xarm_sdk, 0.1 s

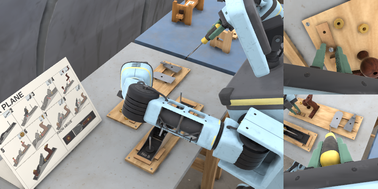R 417 -298 264, 53 37 -77, 57 -82 0, 29. L 554 58 31, 0 0 -100, 84 -55 0, 23. Base. Camera -51 990 1025, 42 -65 -63, -84 -54 0
right.set_servo_cartesian([417.4, -298.1, 264.2, -179.9, -40.0, 34.6])
right.set_gripper_position(226)
left.set_servo_cartesian([554.1, 58.4, 30.5, 179.9, 0.1, 56.8])
left.set_gripper_position(178)
base.move(0.0, 0.0, 0.0)

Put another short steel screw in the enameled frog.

right.set_servo_cartesian([417.7, -298.1, 264.7, -179.9, -40.0, 34.6])
right.set_gripper_position(0)
left.set_servo_cartesian([555.0, 58.1, 28.0, 179.9, 0.1, 56.7])
base.move(0.0, -0.2, 0.0)
